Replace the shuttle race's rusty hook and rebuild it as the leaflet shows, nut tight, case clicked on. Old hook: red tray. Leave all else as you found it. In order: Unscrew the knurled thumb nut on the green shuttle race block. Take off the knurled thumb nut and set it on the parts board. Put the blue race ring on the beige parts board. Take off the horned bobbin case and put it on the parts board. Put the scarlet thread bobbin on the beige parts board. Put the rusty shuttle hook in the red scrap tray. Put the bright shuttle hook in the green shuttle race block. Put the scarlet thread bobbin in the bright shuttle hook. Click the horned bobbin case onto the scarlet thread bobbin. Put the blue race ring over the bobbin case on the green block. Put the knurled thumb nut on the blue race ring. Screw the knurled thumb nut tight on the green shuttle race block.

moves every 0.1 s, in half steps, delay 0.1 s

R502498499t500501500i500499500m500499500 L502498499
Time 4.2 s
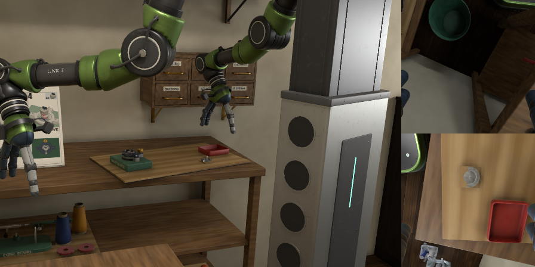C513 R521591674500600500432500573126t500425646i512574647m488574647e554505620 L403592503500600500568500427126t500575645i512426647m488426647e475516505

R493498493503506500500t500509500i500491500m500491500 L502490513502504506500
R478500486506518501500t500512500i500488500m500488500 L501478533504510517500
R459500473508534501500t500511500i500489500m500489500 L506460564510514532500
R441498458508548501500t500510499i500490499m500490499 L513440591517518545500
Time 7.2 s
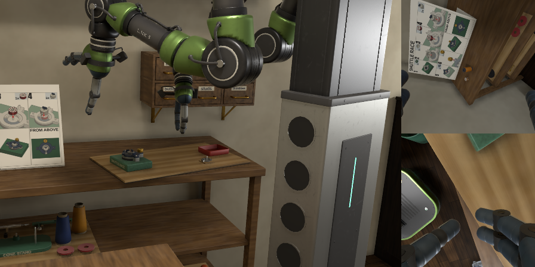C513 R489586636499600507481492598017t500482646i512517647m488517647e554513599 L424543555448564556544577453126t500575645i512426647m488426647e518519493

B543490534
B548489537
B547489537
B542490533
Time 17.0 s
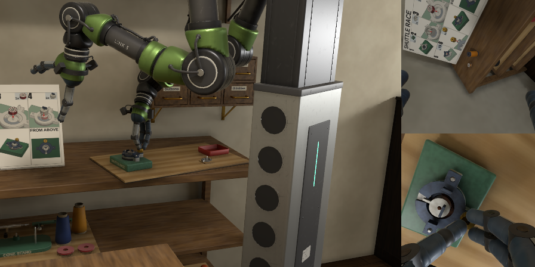C513 R453608653500600501526499597000t500490643i512507646m488506646e525520626 L404550559439564546551577461126t500575645i512426647m488426647e507525513

R501500498498342499500
R502500496499342497500
R503500497499340497500
R503500497499340497500
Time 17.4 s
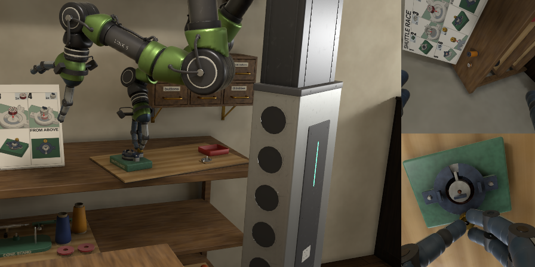C513 R453608653499600501441499581000t500489643i512506646m488506646e511512631 L404550559439564546551576461126t500575645i512426647m488426647e507525513

R503500497499340497500
R503500497501340498500
R503500497501340498500
R505500498503340499500
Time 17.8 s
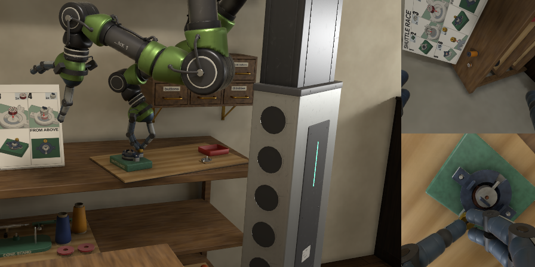C513 R452608653499600499400499505000t500489643i512506646m488506646e506511626 L404550559439564546551576461126t500575645i512426647m488426647e507525513

R504500500503340499500
R504500500503340499500
R504500500503340499500
R504500500502340501500
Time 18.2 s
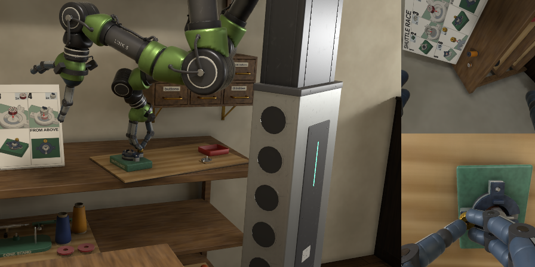C513 R453608652500600499433499426000t500490643i512506646m488506646e518518618 L404550559439564546551576461126t500575645i512426647m488426647e507525513

R504500500502340501500
R504500500502340501500
R504500502502348501500
R502500501504364502500
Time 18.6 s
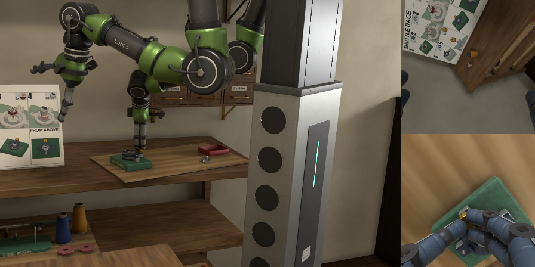C513 R453608652501600498516498401000t500489643i512506646m488506646e534524613 L404550559439564546551576461126t500575645i512426647m488426647e507525513

R503500499501378503500
R502500501503408503500
R502500501501444503500
hold
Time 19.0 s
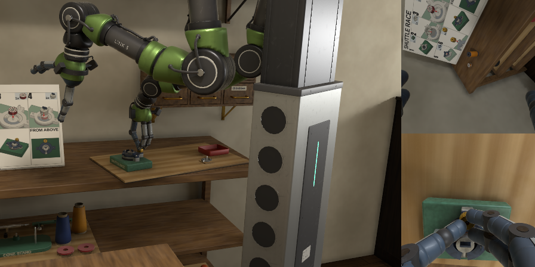C513 R453608652501600500576499436000t500489643i512506646m488506646e543526612 L404550559439564546551576461126t500575645i512426647m488426647e507525513

hold
hold
Rt500506499i500494498m500495498
Rt500506498i500494497
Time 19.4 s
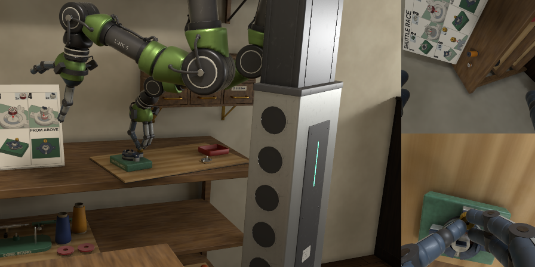C513 R453608652501600500583500444000t500490643i512507646m488506646e544526612 L404550559439564546551576461126t500575645i512426647m488426647e507525513

R502498501t500503499i500498498m500498498
R502498501500508500500t500498501i500504500m500504500
R503496499500538500500t500495502i500507500m500507500
R503496499500570500500t500494502i500508501m500508501
R501496498500600500500t500493502i500505501
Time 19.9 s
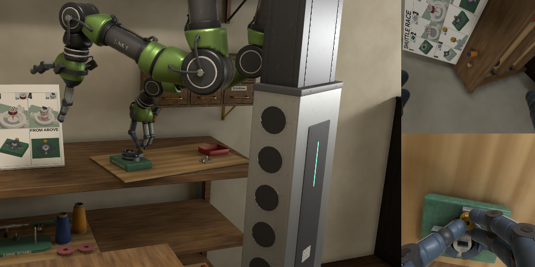C513 R453607652501600500577499436005t500488644i512511646m488511646e544526612 L404550559439564546551576461126t500575645i512426647m488426647e507525513

R500496500502622501500m500503500
R497496501502638501500t500496501
R497496503504646502500t500499500
R499496502503648499500t500501500
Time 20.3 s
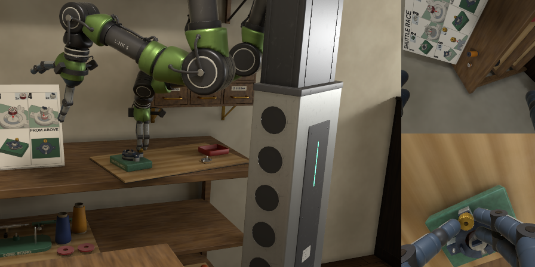C513 R453607652500600499520499402015t500482646i512514647m488515646e537525613 L404550559439564546551576461126t500575645i512426647m488426647e507525513

R500496500503648499500t500502500
R500498500501648498500
R502498501499648497500
R502498501499648497500
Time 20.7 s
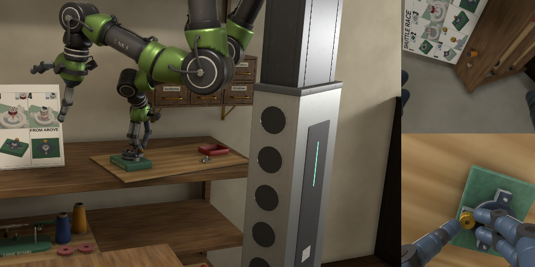C513 R453607652499600500441499419014t500484646i512514647m488515646e523520616 L404550559439564546551576461126t500575645i512426647m488426647e507525513

R503496499499650497500
R503496499498650499500
R503496499496650498500
R504496500496648498500
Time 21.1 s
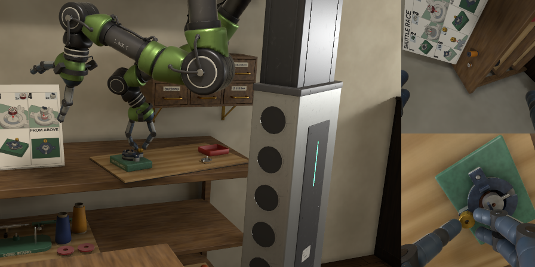C513 R453607653499600501400499490013t500484646i512514647m488515646e509513623 L404550559439564546551576461126t500575645i512426647m488426647e507525513

R503496499496648500500
R503498497497648501500
R503498497497650501500
R503498497497650501500
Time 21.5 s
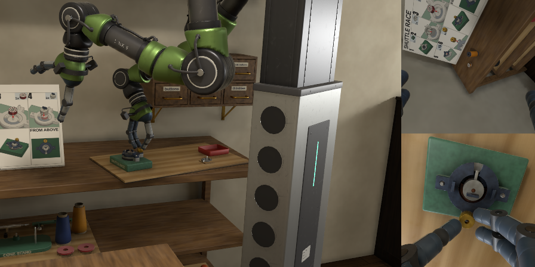C513 R453607653500600501425499567013t500484646i512514647m488515646e508510630 L404550559439564546551576461126t500575645i512426647m488426647e507525513

R503498499497650501500
R503498499497648503500
R503498499498648504500
R501498498498650504500
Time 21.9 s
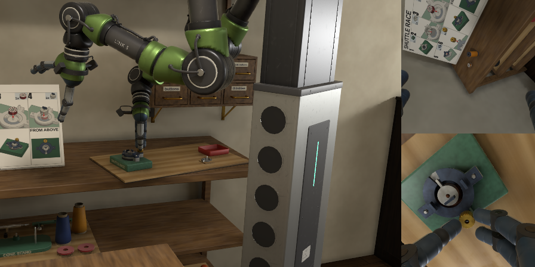C513 R453607653501600501499499600013t500484646i512514647m488515646e519516629 L404550559439564546551576461126t500575645i512426647m488426647e507525513

R501498498498650504500
R502498496500650504500
R501498498501650503500
R501498498501644503500
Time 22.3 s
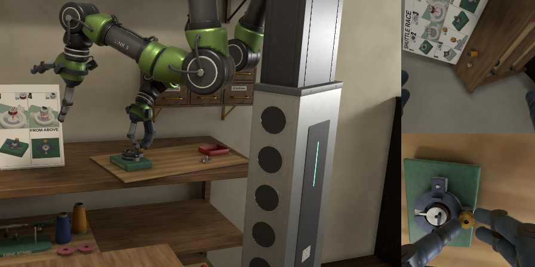C513 R453607653502600500574499567013t500484646i512514647m488515646e533523622 L404550559439564546551576461126t500575645i512426647m488426647e507525513

R498498499503634503500
R499502497503622503500
R496500498502588505500t500501499
R498500499502550505500
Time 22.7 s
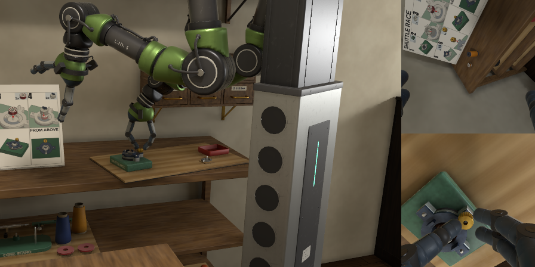C513 R453608653502600500600498499013t500484646i512514647m488515646e542526615 L404550559439564546551576461126t500575645i512426647m488426647e507525513

hold
hold
hold
hold
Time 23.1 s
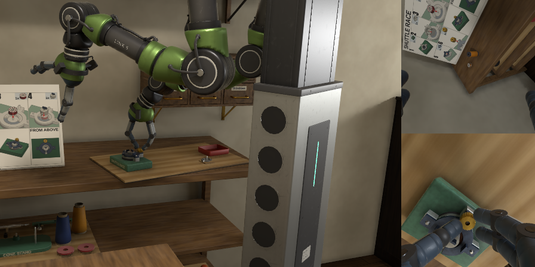C513 R453608653500600500599500485012t500485645i512514647m488515646e544526613 L404550559439564546551576461126t500575645i512426647m488426647e507525513

R501500498t500504500i500494499m500496500
R499500497500496500500
R499500497500494500500i500494500
R501500498500494500500t500498500i500495500m500496500
R503500499500494500500i500496500m500496500
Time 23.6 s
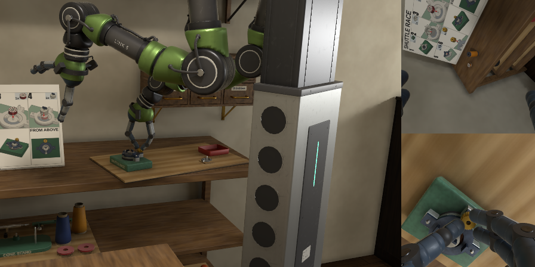C513 R453608653500600500599500486006t500488645i512509646m488512646e544526613 L404550559439564546551576461126t500575645i512426647m488426647e507525513

R503500499500488500500i500495499m500496500
R503500499500458500500i500499499m500496500
R500500500500422500500m500496500
R500500500500390500500t500504499i500496499m500498499
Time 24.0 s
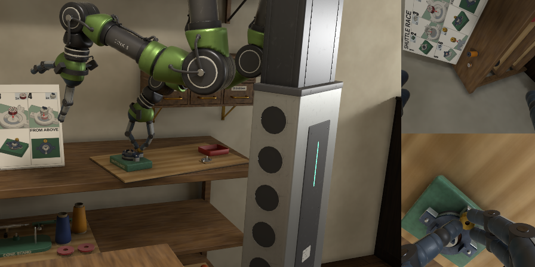C513 R453608652501600500600500494005t500485645i512507647m488508646e544526614 L404550559439564546551577461126t500575645i512426647m488426647e507525513

R500500500497368501500t500505498i500495498m500498498
R500500500497352501500t500505498m500499499
R498500499497344501500t500505498
R498500499497342501500t500505499i500494498m500498499
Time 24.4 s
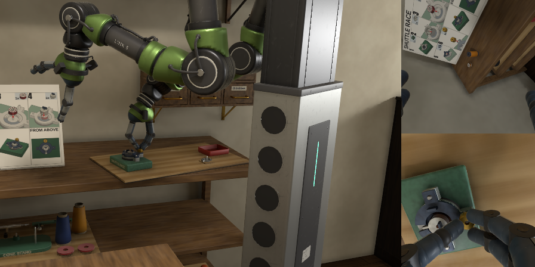C513 R453608653501600501582499558002t500487644i512507646m488506645e537524619 L404550559439564546551577461126t500575645i512426647m488426647e507525513

R498500499497342501500t500505499m500497499
R498500499498342499500t500505498i500493497m500496498
R499500497498342499500
R499500497499340497500t500505498i500492497m500494498
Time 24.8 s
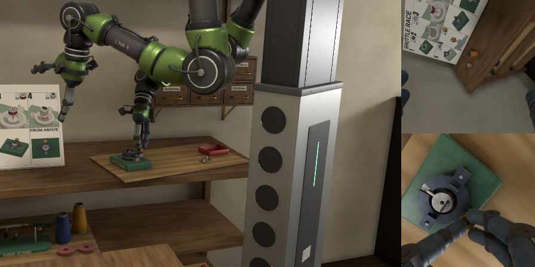C513 R453608653499600501507499600000t500490643i512507647m488506646e522518628 L404550559439564546551577461126t500575645i512426647m488426647e507525513

R499500497499340497500t500506498i500491497
R502498496499340497500t500507497i500491496m500493497
R502500496501342498500
R502500496501342498500t500509497i500490496
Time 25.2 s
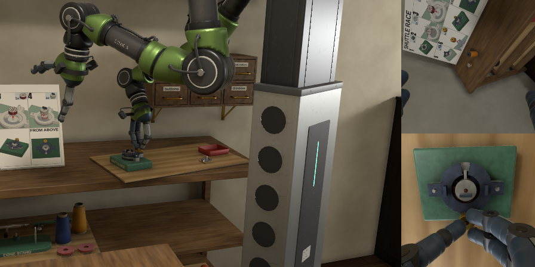C513 R453608653499600500426499568000t500489643i512506647m488506646e508510631 L404550559439564546551576461126t500575645i512426647m488426647e507525513

R502500496503340499500
R503500497503340499500
R503500497503340499500
R503500497503340499500
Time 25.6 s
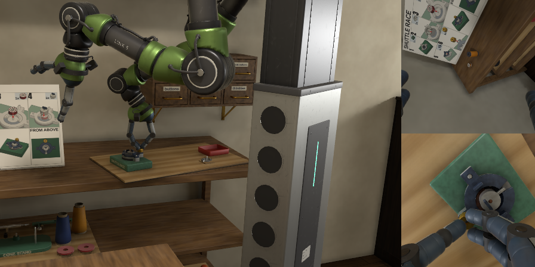C513 R452608653499600499401499486000t500489644i512506647m488506646e508512624 L404550559439564546551576461126t500575645i512426647m488426647e507525513

R503500499503340499500
R503500499502340501500
R503500499502340501500
R504500500504340502500
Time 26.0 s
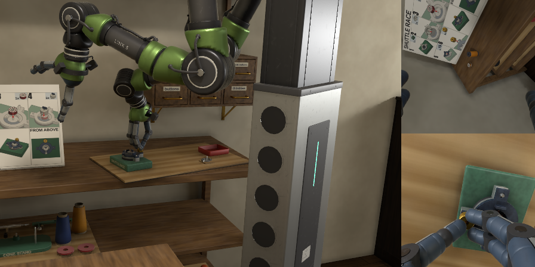C513 R452607652500600498449499414000t500489644i512506647m488506646e521520617 L404550559439564546551576461126t500575645i512426647m488426647e507525513

R503500499503340503500
R502500501503348503500
R502500501503362503500
R502500501501376503500
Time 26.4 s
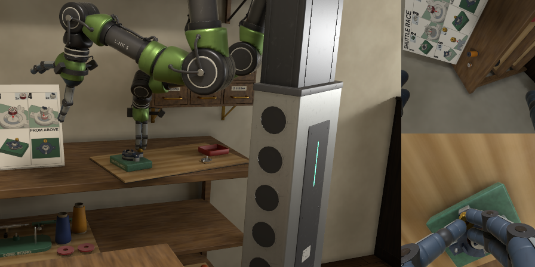C513 R453607652501600499534498406000t500489644i512506647m488506646e537525613 L404550559439564546551577461126t500575645i512426647m488426647e507525513

R502500501501404503500
R499500502500442504500
hold
R500500500501490503500
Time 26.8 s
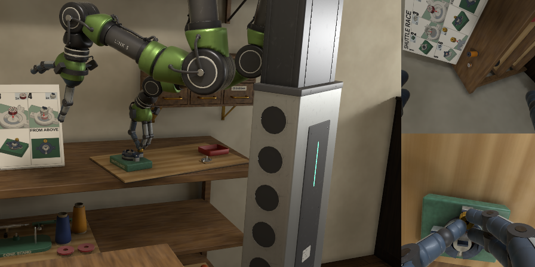C513 R453607652501600500581499441000t500489644i512506647m488506646e543526612 L404550559439564546551576461126t500575645i512426647m488426647e507525513

hold
hold
hold
Ri500490495
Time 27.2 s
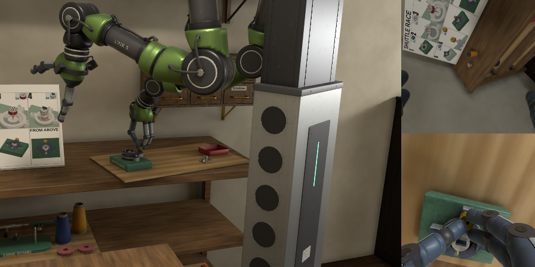C513 R453607652501600500583500444000t500490644i512506647m488506646e544526612 L404550559439564546551576461126t500575645i512426647m488426647e507525513

R500498500499506502500t500505498i500494497m500496498
R500496500500536500500t500499500i500502498m500503499
R500496500500568500500t500495502i500507500m500508501
R500496500502598501500t500494502i500508500m500509501
R500496500502622501500i500508501
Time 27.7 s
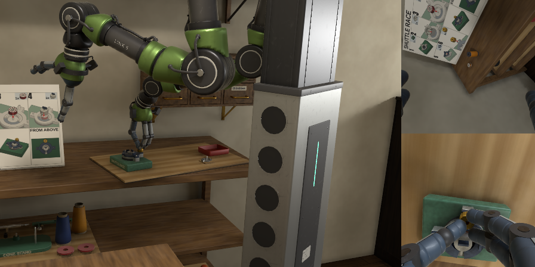C513 R453607652501600499574499433002t500489644i512508646m488508645e543526612 L404550559439564546551576461126t500575645i512426647m488426647e507526513

R500496500502636501500t500496501i500504500m500503500
R499496502502646501500i500501500m500501500
R499496502503648499500t500499500
R499498502503648499500t500501500
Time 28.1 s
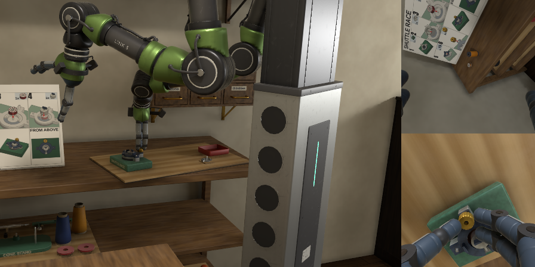C513 R453607652500600499511499401014t500483646i512515647m488514646e534524613 L404550559439564546551577461126t500575645i512426647m488426647e507525513

R499496502501648498500
R502498501501648498500
R502496501499650497500
R503498499499650497500
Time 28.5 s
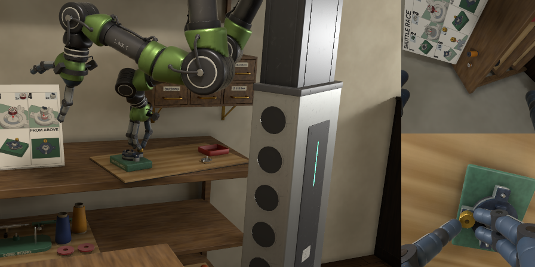C513 R452607653499600500434499425013t500484646i512514647m488515646e519519617 L404550559439564546551576461126t500575645i512426647m488426647e507525513

R503496499497648497500
R503496499496648498500
R504496500496648498500
R504496500498650499500
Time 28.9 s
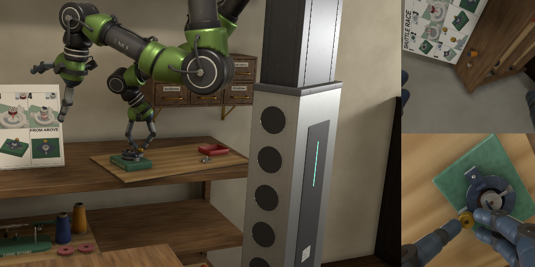C513 R452607653499600501400499498013t500484646i512514647m488515646e507511625 L404550559439564546551576461126t500575645i512426647m488426647e507525513

R505498498497650501500
R503498497497650501500
R503498497497648501500
R503498499497648501500
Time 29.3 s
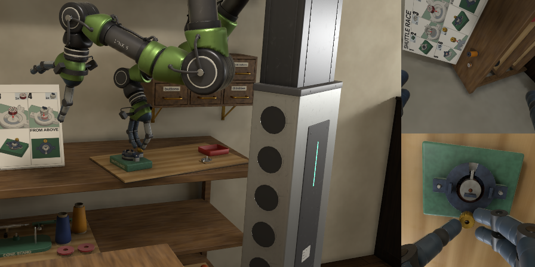C513 R453607653500600501432499573013t500484646i512514647m488515646e510511630 L404550559439564546551576461126t500575645i512426647m488426647e507525513

R503498499497648503500
R501498498498650504500
R501498498498650504500
R501498498499650502500
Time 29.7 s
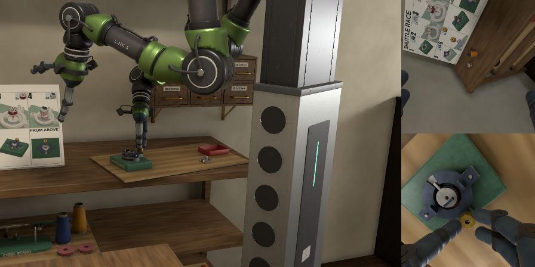C513 R453607653501600501508499600013t500484646i512514647m488515646e522518628 L404550559439564546551576461126t500575645i512426647m488426647e507525513

R502498496501648503500
R501498498501648503500
R501498498502646505500
R501500498502636505500
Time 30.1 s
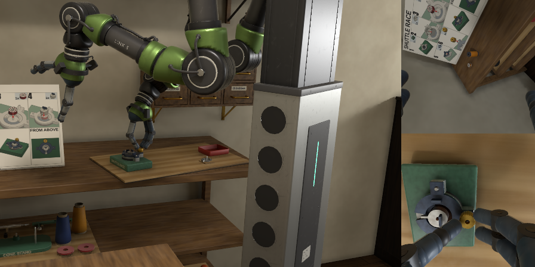C513 R453607653502600500579498561013t500484646i512514647m488515646e536524620 L404550559439564546551576461126t500575645i512426647m488426647e507525513

R501502498502624505500
R498500499502592505500
R498500499503554503500
hold
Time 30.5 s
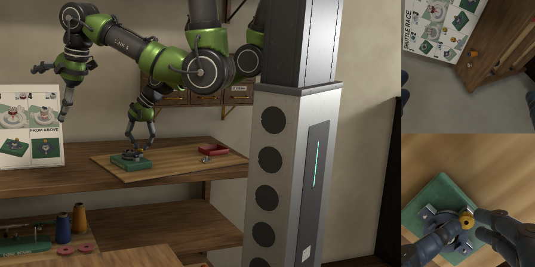C513 R453607652501600499600499494013t500484646i512514647m488515646e543526614 L404550559439564546551577461126t500575645i512426647m488426647e507525513

hold
R500498500
hold
hold
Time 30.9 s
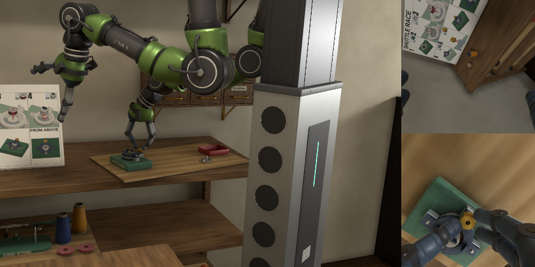C513 R453607653500600500599500484013t500484646i512514647m488515646e544526613 L404550559439564546551576461126t500575645i512426647m488426647e507525513

R501500498499498502500t500506500i500495500m500495500
R500500500499496502500
Rt500506500i500495500
R503500499500494500500t500500499i500495500m500495500
R504500500500494500500i500495500m500495500
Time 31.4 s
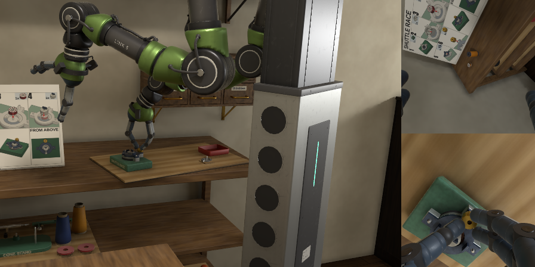C513 R452607653500600500599500486005t500488646i512510647m488510646e544526613 L404550559439564546551576461126t500575645i512426647m488426647e507525513

R504500500500488500500i500499500m500495500
R503500499500458500500t500504499i500498499m500499499
R502500501500422500500t500509497i500495497m500496497
R500500500500390500500t500509497
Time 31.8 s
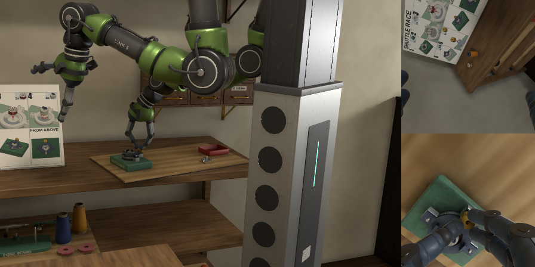C513 R453607652500600500600500494003t500487645i512508647m488507647e544526613 L404550559439564546551577461126t500575645i512426647m488426647e507525513

R500500500500366500500t500508497i500494497m500496498
R500500500499352502500t500507497m500495498
R500500500499344502500t500508497i500493497m500494498
R500500500497342501500t500509496i500492496m500493497
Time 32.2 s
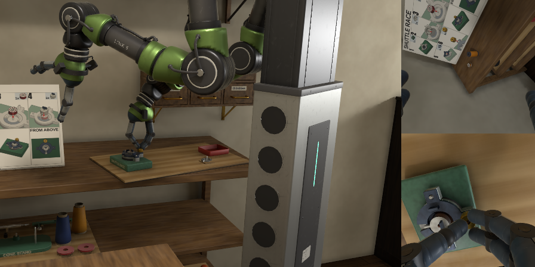C513 R453607652501600501582499558000t500491644i512508646m488507646e537524619 L404550559439564546551576461126t500575645i512426647m488426647e507525513

R500500500497340501500
R499500502498340499500t500510496i500491496m500492497
R500500500498340499500
R500500500498342499500
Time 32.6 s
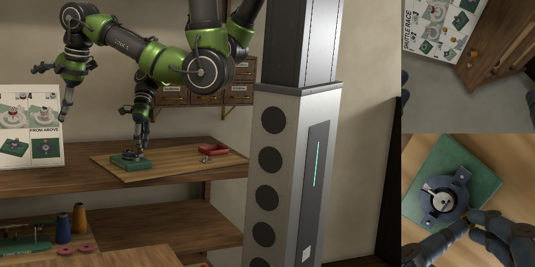C513 R453607653500600500507500600000t500491644i512508646m488507646e522518628 L404550559439564546551577461126t500575645i512426647m488426647e507525513

R500500500498342499500
R498500499501342498500
R499500497501340498500
R499500497503340499500
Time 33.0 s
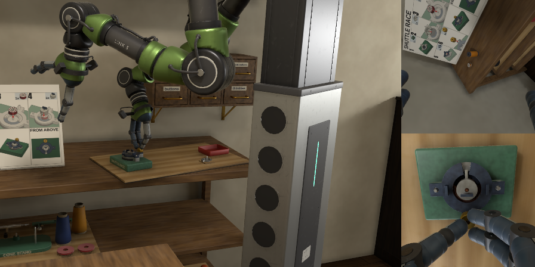C513 R453607653500600499427500568000t500491644i512508646m488507646e508510631 L404550559439564546551577461126t500575645i512426647m488426647e507525513

R501500498500340500500
R501500498500340500500
R501500498502340501500
R501500498502340501500
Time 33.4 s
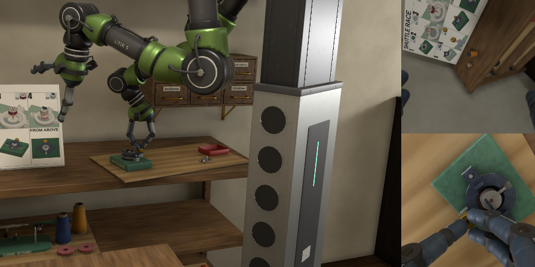C513 R453607653500600499401500486000t500491644i512508646m488507646e508512625 L404550559439564546551576461126t500575645i512426647m488426647e507525513

R501500498502340501500
R501500498502340501500
R501500498504340502500
R501500498504340502500
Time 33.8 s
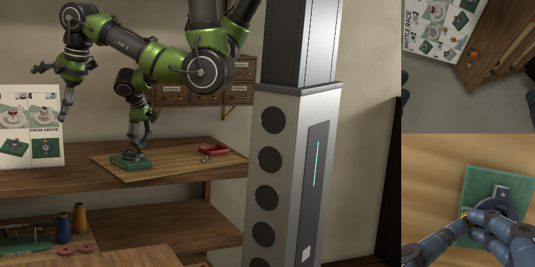C513 R453607653500600499449499414000t500491644i512508646m488507646e521520617 L404550559439564546551576461126t500575645i512426647m488426647e507525513

R503500497503340503500
R503500499501346503500
R503500499501362503500
R503500499501376503500
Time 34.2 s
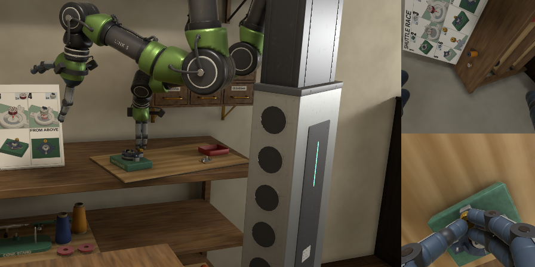C513 R453607652501600499534499406000t500491644i512508646m488507646e537525613 L404550559439564546551576461126t500575645i512426647m488426647e507525513

R503500499503404503500
R502500501503440503500
hold
hold
